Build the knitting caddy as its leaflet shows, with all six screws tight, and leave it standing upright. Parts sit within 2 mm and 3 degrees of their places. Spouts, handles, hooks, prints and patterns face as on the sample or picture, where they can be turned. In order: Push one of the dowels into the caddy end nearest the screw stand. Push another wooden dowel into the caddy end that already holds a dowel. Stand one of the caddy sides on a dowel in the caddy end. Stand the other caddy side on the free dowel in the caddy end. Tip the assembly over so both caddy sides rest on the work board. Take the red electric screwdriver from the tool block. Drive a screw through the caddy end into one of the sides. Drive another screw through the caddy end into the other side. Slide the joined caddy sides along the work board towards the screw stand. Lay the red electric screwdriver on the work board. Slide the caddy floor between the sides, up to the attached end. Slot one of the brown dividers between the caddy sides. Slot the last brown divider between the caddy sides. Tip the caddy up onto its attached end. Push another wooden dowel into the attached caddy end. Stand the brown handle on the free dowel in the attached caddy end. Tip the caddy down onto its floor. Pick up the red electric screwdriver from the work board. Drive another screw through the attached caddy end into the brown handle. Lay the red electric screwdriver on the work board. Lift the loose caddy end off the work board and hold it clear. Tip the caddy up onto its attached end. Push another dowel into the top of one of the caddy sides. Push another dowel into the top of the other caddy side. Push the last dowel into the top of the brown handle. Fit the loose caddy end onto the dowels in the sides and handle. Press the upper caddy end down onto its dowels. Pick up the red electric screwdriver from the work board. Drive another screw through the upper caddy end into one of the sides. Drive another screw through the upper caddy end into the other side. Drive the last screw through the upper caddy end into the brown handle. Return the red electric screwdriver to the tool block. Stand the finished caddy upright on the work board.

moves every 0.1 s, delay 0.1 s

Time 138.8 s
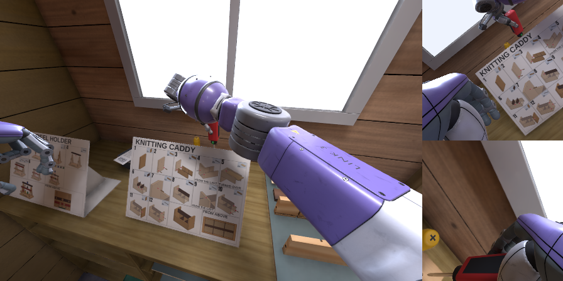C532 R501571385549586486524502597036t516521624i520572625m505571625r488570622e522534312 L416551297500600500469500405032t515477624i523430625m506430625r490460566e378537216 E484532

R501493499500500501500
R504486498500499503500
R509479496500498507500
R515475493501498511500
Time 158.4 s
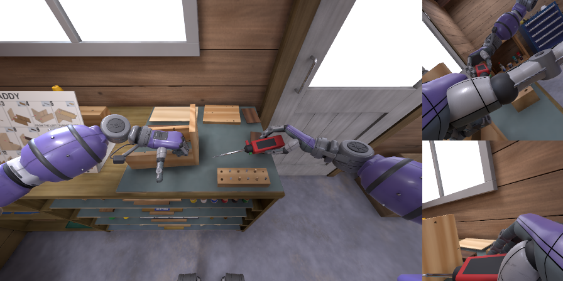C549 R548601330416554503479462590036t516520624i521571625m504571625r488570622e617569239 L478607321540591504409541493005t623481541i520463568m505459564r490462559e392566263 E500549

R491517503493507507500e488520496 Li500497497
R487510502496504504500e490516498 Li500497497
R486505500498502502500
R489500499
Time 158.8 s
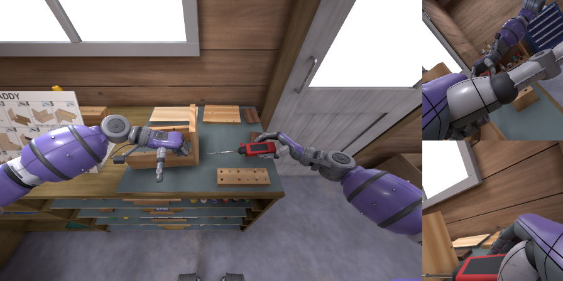C549 R543606331413548506488468594036t516520624i521571625m504571625r488570622e613577238 L478607321540591503409541493007t623481541i520459564m505459564r490462559e392566263 E500549

R494499499
hold
hold
hold
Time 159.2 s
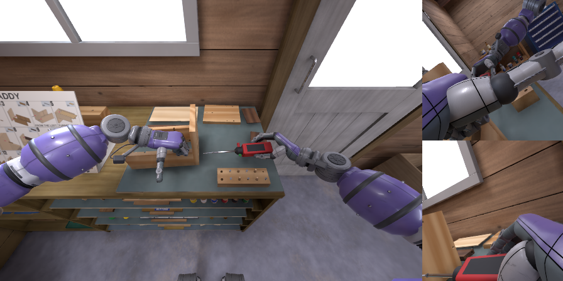C549 R541606330413548506489468594036t516520624i521571625m504571625r488570622e612577238 L478607321540591504409541493007t623481541i520458564m505459564r490462559e392566263 E500549

R497500500499500500500 L500501500
R493500499 L502503500
R491500499499500501500 L503506500
R492500499 L504508500
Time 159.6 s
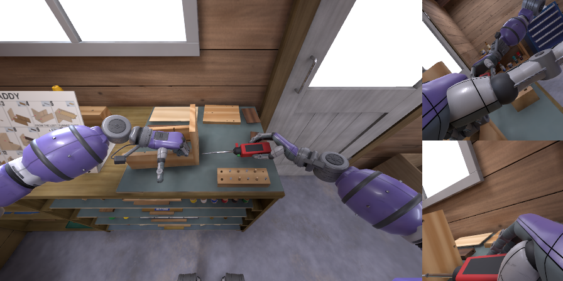C549 R539606330412548505489469594036t516520624i521571625m504571625r488570622e612577239 L478608321540591504409541493007t623481541i520458564m505459564r490462559e393567263 E500549

L503508500
R499499500 L502508500
L501510500m500501502e502501502
L500512500m500502505
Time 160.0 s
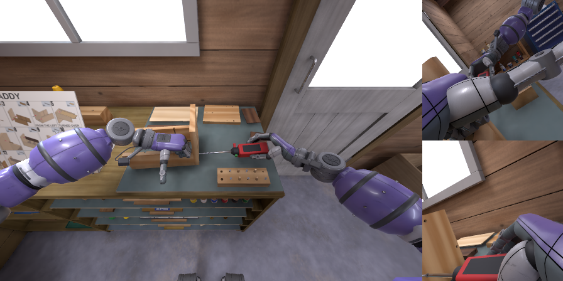C549 R537606330412548505489469594036t516520624i521571625m504571625r488570622e612577240 L479610322541591504409541493007t623481541i520458564m505459561r490462559e393567264 E500549

L500513500m500501506
Lm500501508
L500514500m500500509
hold
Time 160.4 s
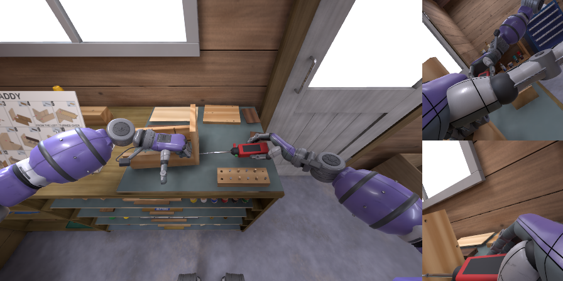C549 R537607330412548505489469594036t516520624i521571625m504571625r488570622e612577240 L479610322541591505409541493007t623481541i520458564m506459561r490462559e393567264 E500549

Lm500500509
Lm499500509
hold
hold
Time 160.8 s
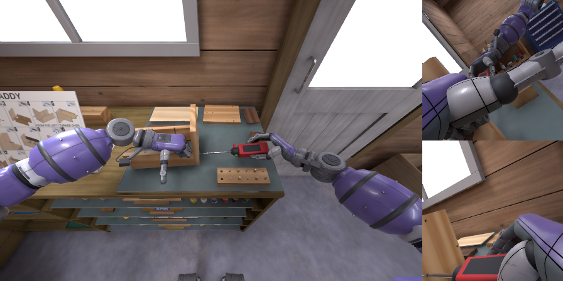C549 R537607330412548505489469594036t516520624i521571625m504571625r488570622e612577240 L479610322540591506409541493008t623481541i520458564m505458561r490462559e393567264 E500549

R500500503
Lm500500508
hold
R500500502
Lm501501507
hold
Lm501501506
R499499502 Lm500502506
hold
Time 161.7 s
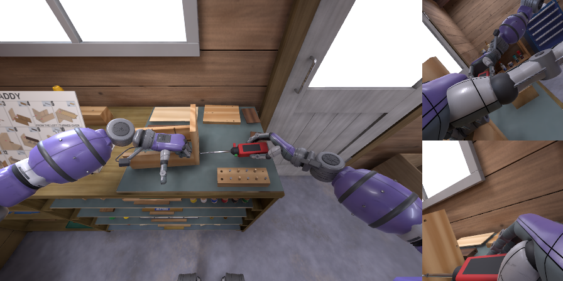C549 R537607331412548505489469594036t516520624i521571625m504571625r488570622e612578240 L479610322540591506409541493008t623481541i520458564m506457561r490462559e393567264 E500549

R499500502 Lm499502505
Lm498502506
hold
Lm498501506
hold
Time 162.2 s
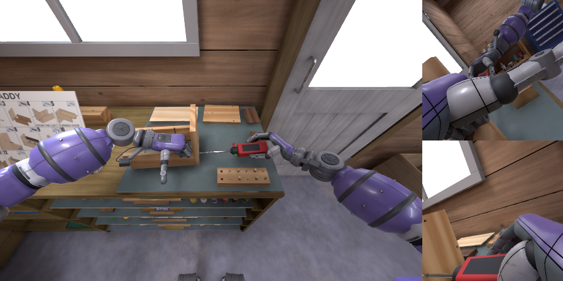C549 R537606331412548505489469594036t516520624i521571625m504571625r488570622e612578241 L479610322541591506409541493008t623481541i520458564m504458561r490462559e393567264 E500549

R499499501
Lm501501506
R498500501 Lm502501507
R498500501 Lm502501507
R497500501 Lm502501507
